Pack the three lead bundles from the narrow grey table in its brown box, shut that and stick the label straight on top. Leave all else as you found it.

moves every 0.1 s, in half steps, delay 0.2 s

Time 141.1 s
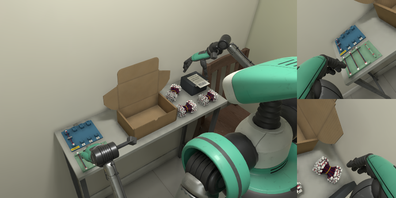C540 R562681517500600500410500543096t515488623i521606624m504606625r487607622l472604602e647677473 L457692383499600500556501417096t515512623i521394624m504394625r487393622l472396602e506698308

R474552437500542500500t500511501i500489501m500488500r500488500l500492504
R467562423500552500500t500512500i500487500m500488500r500488500
R464570415500556500500t500512500i500489500m500488500r500488500l501496502
R463570417500556500500t500506501i500498500m500498500r500494500l501494503
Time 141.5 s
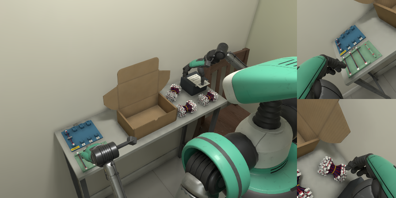C540 R558689508500600500421500561084t515497624i521596626m504597625r488597622l472598606e648681471 L458692383499600500556501417096t515512623i521394624m504394625r487393622l472396602e506698308

R468558430500548500500t500518500i500491500m500495500r500496500l500493503
R476542447500536500500t500502500i500498500r500498500l500497501
R487522470500520500500t500509499i500495500l500497501
Rt500494500i500502500l500500499
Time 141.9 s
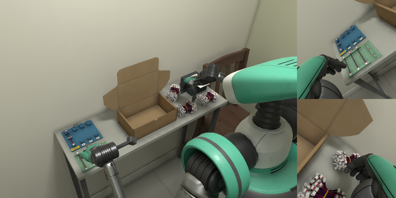C540 R552701492499600500447500585060t515512625i521586626m504589625r488588622l472590609e643689467 L457692382499600500556501417096t515512623i521394624m504394625r487393622l472396602e506698308

Ri500501500
Rl499503499
hold
hold
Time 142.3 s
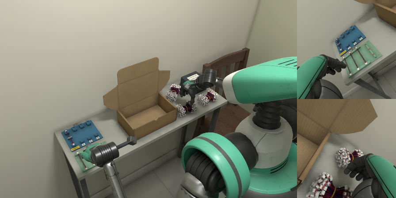C540 R551703490499600500452500588061t515510625i521586626m504587625r488587622l473587610e640691466 L457692383499600500556501417096t515512623i521394624m504394625r487393622l472396602e506698308

R499524502
R498550504
R498568504500502500500
R498566504500504500500
R499558502
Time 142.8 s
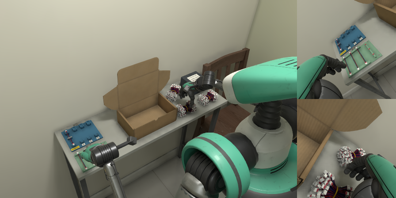C540 R550706490500600500452500588063t515508625i521586626m504587625r488587622l473588610e642693464 L457692382499600501556501417096t515512623i521394624m504394625r487393622l472396602e506698308

R500544500
R500522500
hold
hold
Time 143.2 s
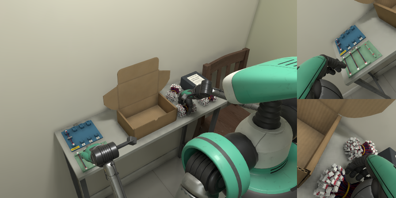C540 R550720490500600500454500589063t515508625i521586626m504587625r488587622l473588609e644696461 L457692382499600500556501417096t515512623i521394624m504394625r487393622l472396602e506698308

Rt500501500i500498500m500497500r500497500l500500499
Rt500507500i500492500m500492500r500492500l500494500
Rt500510500i500488500m500488500r500488500l500491500
Rt500510500i500488500m500488500r500492500
Rt500510500i500488500m500488500r500503500l500492499
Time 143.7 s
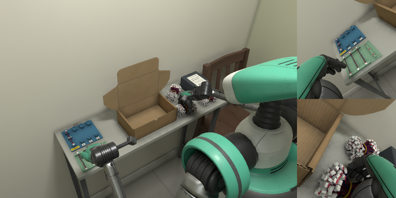C540 R550721490500600500454500589059t515509625i521583626m504583625r488584622l473586610e644696461 L457692382499600500556501417096t515512623i521394624m504394625r487393622l472396602e506698308

Rt500501500i500500499m500501500r500499500
Rt500505498i500499499m500503499
Rt500508498i500498499m500503499r500498500l500501500
Rt500509498r500498500l500501500
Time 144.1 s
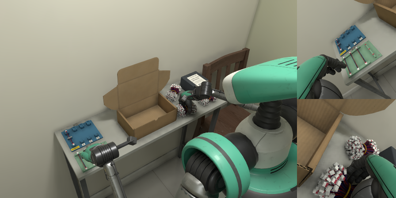C540 R550721490500600500454500589040t515516625i521572626m504571626r487580622l473576609e644696461 L457692382499600500556501417096t515512623i521394624m504394625r487393622l472396602e506698308

Rt500509499i500496499m500499500
Rt499509499i500494499r500497499
Rt499510499m500499500
Rt499513498i500491499m500496500
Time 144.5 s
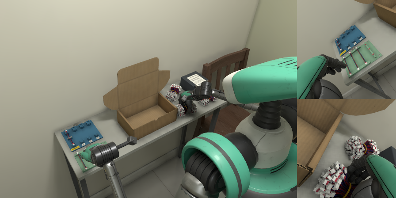C540 R550721490500600500454500589041t516518624i521574625m504574625r487578622l472577609e644696461 L457692383499600500556501417096t515512623i521394624m504394625r487393622l472396602e506698308

hold
Ri500491499m500496500
Rt499511499i500492499m500498500r500498500l501499500
Rt499509499i500493499m500499500
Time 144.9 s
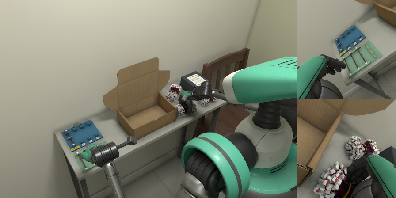C540 R550721490500600500454500589038t515518624i521572625m504571625r487578621l472577609e644696461 L457692383499600500556501417096t515512623i521394624m504394625r487393622l472396602e506698308

Ri500494499
hold
hold
R500468500
R500440500501496498500
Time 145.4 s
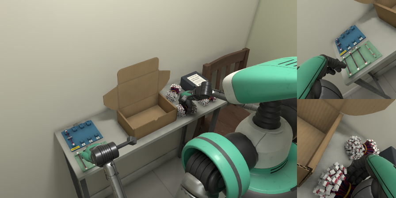C540 R550721490500600500454500589039t515518624i521572625m504571625r487578622l473577609e644696461 L457692383499600500556501417096t515512623i521394624m504394625r487393622l472396602e506698308

R494420504499478497500t500511498
R488422508498458495500t500512498i500493499m500499499
R479430508497440492500t500513498l499500500
R471444500498430490500t500514497i500492498m500498499r500497500
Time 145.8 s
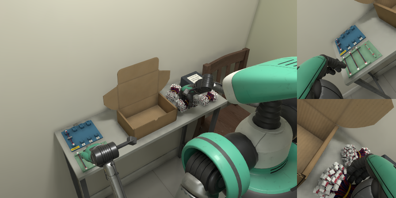C540 R550711491501600500449500586039t515518624i521572625m504571625r487578622l473577609e642694464 L457692383499600500556501417096t515512623i521394624m504394625r487393622l472396602e506698308

R464454492498426490500
R458462485498424490500l500499500
R451470477496424489500t500513498
R444474474496424489500
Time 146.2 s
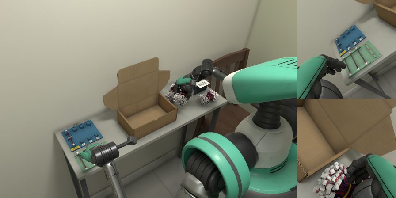C540 R545699491507600500416506554038t515519624i521572625m504571625r487578622l472577609e638687469 L457692383499600500556501417096t515512623i521394624m504394625r487393622l472396602e506698308

R438480472497426492500
R433486469497426492500
R430492466498426490500
R428498465498426490500
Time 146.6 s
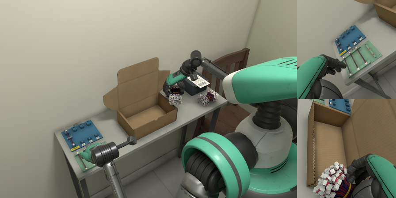C540 R532694485514599504401514497038t515519624i521572625m504571625r487578622l472577609e625681473 L457692383499600500556501417096t515512623i521394624m504394625r487393622l472396602e506698308

R435502468499436493500
R447504476498450495500e437460489
R471502487499472497500e467472496
Re489488499
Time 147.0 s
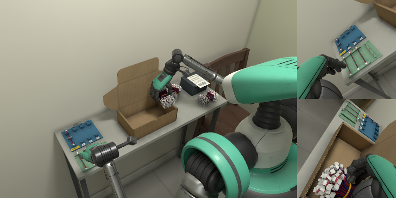C540 R518694479518598511415520451038t515519624i521572625m504571625r487578622l472577609e606673471 L457693383499600500556501417096t515512623i521394624m504394625r487393622l472396602e506698308

hold
hold
R500498500
hold
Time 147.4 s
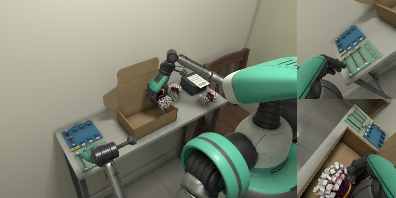C540 R516694478518598512420521444038t515519624i521572625m504571625r487578622l472577609e601669470 L457692383499600500556501417096t515512623i521394624m504394625r487393622l472396602e506698308

R497512505
R495534515r500497499l501498500
R492560523
R490576522
R492580516
